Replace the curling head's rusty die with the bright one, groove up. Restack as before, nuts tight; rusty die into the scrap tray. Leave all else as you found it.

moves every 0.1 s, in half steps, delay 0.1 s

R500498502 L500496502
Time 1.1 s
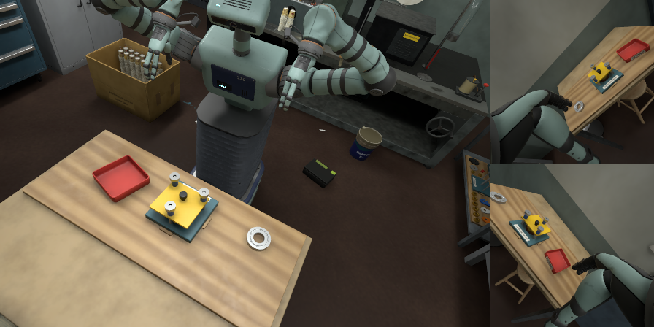C548 R454620440500600500464500407081t513490603i518589604m503590605e401598499 L546610412500600500536500593080t513510603i518411604m503410605e620602441

B505500500
B517500500
L498500499 B531500500
B539500500
B539500500
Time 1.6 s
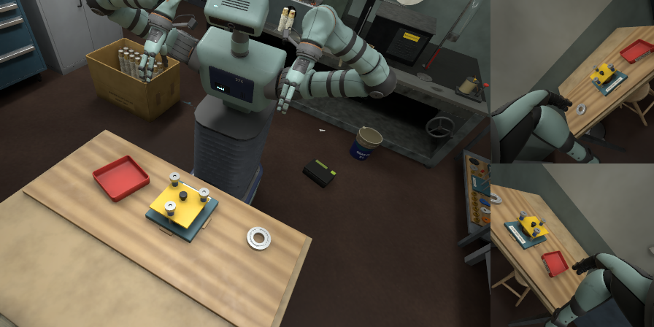C548 R450620429500600500464500407081t513490603i518589604m503590605e397598488 L542610402500600500536500593080t513510603i518411604m503410605e616602430

B531500499
B517500499
hold
hold
hold
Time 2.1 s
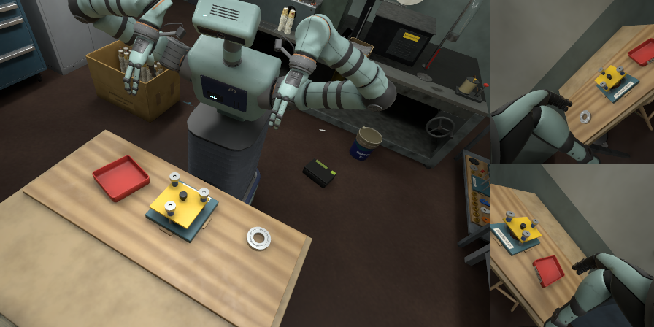C548 R447619422500600500464500407081t513490603i518589604m503590605e394598481 L539609395499600500536501593080t513510603i518411604m503410605e613602422

hold
R493504489
hold
hold
hold
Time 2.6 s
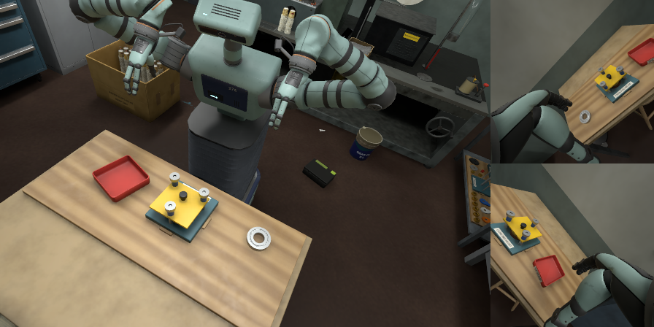C548 R446620421500600500464500407081t513490603i518589604m503590605e394598480 L538610393500600500536500593080t513510603i518411604m503410605e613602422

hold
hold
hold
Li501500500
Lm501500500
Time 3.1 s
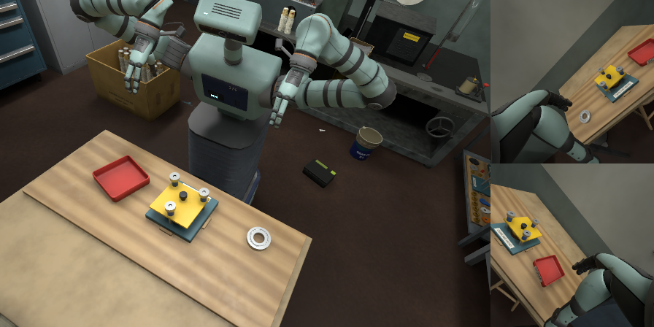C548 R446620421500600500464500407081t513490603i518589604m503590605e394598480 L538610394500600500536500593080t513510603i518411604m503410605e613602422

Li502500500m502500500
hold
hold
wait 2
R473496515 L488504495500528500500t500499500i500503501m500501500
R444496526 L475514483500554500500t500494501i500509501m500507500
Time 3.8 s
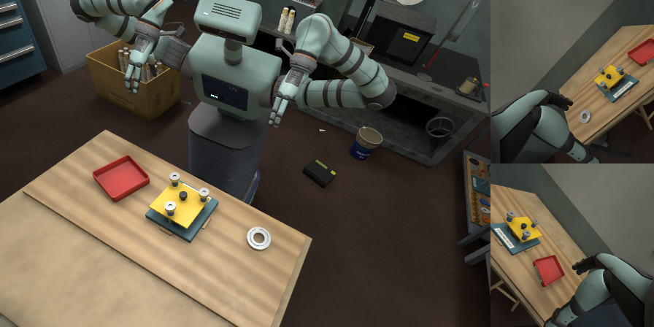C548 R446620422500600500464500407081t513490603i518589604m503590605e392599483 L538610394500600500539500592080t513510603i520411604m505410605e613603421

R423498533 L453528466500566500500t500489501i500514501m500512500
R412498535 L435540450500570500500t500485501i500512500m500512500
R408498536 L427548443498566500500t500487500i500510500m500512500
R410498536 L427552443499558502500t500488500i500511500m500512500
R412496537 L429552445499554502500t500489500i500510500m500512500
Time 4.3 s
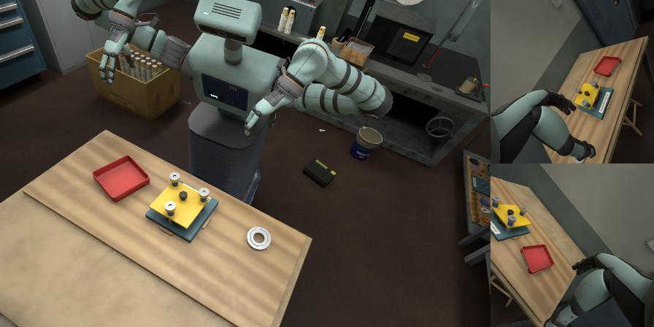C548 R426620429500600500464500407081t513490603i518589604m503590605e385606499 L525619383501600501582499557057t513496605i520427605m505424605e609606414

R416496536 L431554444500552500500t500486499i500505499m500506499
R431496529 L431556444500552500500t500499500i500502500m500501500
R451498520 L432560446499554502500t500498500i500502500m500502500
R476498512 L437566451499560502500t501482495i499512498m500511497
L445568458498564500500t500501500i500501500m500502500
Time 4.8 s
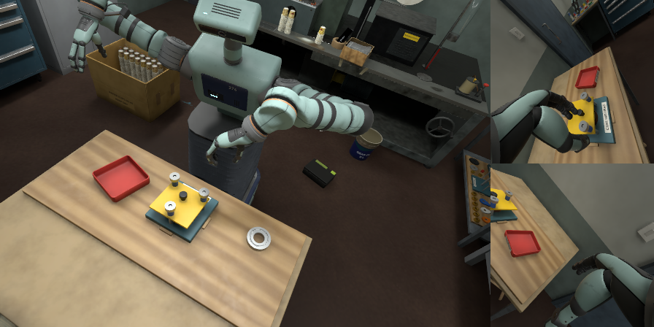C548 R404620438500600500464500407081t513490603i518589604m503590605e383613517 L504637366500600501600500504036t513484604i520437605m505435605e587615395

L462560468498558500500t500504501
L477542483500548500500i501494501
R503496503 L491520496498528500500
Lt500502500
hold
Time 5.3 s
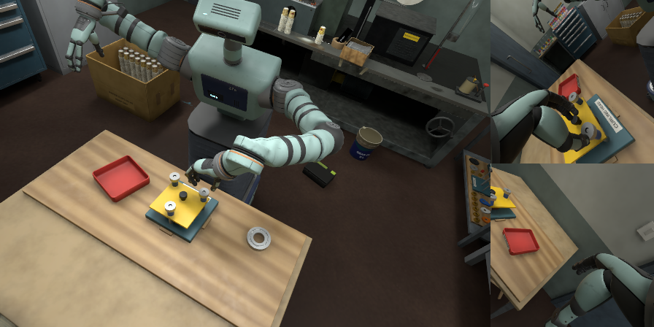C548 R404620438500600500464500407081t513490603i518589604m503590605e383613517 L495649360500600500593500463035t513484605i520437605m505436605e575622389

hold
hold
hold
L502496501
hold
